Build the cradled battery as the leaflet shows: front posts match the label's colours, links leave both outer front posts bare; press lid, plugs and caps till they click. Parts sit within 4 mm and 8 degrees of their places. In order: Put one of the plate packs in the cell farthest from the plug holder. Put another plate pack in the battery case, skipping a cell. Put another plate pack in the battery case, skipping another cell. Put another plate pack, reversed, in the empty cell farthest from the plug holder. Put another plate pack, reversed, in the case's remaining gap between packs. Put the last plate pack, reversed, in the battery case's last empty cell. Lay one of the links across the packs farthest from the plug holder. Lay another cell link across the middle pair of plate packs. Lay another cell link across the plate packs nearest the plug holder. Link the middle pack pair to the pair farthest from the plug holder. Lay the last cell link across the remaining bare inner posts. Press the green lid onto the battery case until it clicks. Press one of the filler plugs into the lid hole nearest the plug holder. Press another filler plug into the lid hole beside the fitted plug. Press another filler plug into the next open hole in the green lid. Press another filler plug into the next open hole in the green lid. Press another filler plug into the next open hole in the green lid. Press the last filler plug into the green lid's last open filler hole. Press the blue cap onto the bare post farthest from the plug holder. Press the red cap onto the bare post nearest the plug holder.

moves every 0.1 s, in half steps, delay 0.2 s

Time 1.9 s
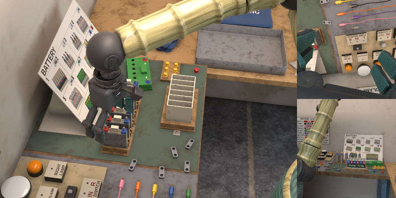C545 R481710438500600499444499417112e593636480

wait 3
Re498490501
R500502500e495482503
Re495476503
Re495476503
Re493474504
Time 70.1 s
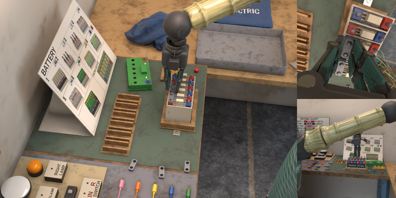C545 R527753524500600500599500484020e639667559

R508476464
R510492431
R515506405
R518516391500498500500e459482488
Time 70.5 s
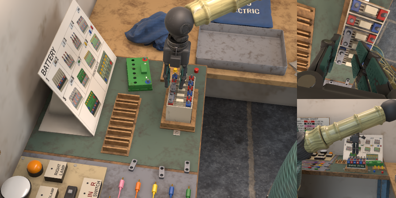C545 R528747519500600500599500484034e639665558

R516522389e453486490
R518530391499498498500e444484486
R516536392e435484485
R517542394497498499500e428488480
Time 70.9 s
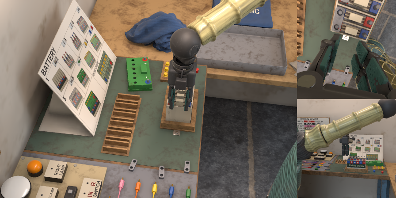C545 R532752493500600501599500485034e628659555

R517544394498498501500e421488477
R516544399498498501500e420490476
R514544408e417492471
R511542429e430502476
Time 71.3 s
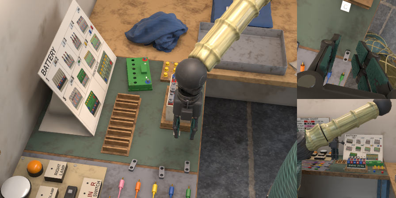C545 R534759473500600501599500486034e616657551

R508536454e450508485
R505532478e469514496
R501528494e484514501
R500516500500498500500e492510503
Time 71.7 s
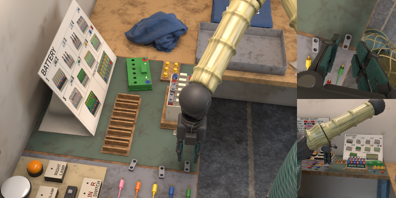C545 R536768459500600501599500486034e600656546

hold
R499500498
hold
R500502500500500500488
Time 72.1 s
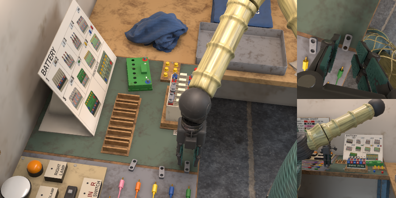C545 R536771459500600500599500487034e598658546

R500510500
R500522500
R500534500
R502538499
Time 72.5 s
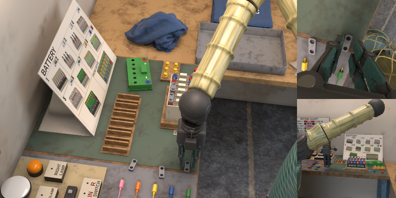C545 R536773459500600500599500487022e597659546

R502532499498500501500e489524505
R500522500
R500512500
hold
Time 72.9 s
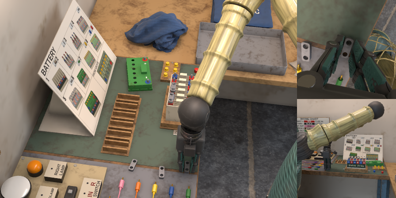C545 R537780459500600500599500487022e594662547

hold
R500498500500500500478
hold
hold
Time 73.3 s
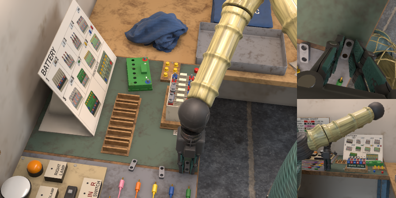C545 R537781459500600500599500487022e593664547

hold
R499498498
R500486500
R501470502
R500456512e534482504
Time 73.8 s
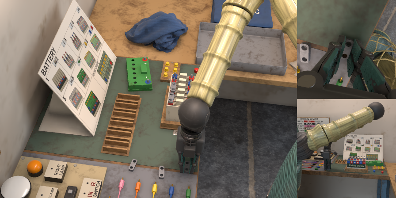C545 R536781459500600500599500487016e593663547

R496448527e550480511
R493444552e570486519
R491442575502502499500e586492526
R492442584e590498525
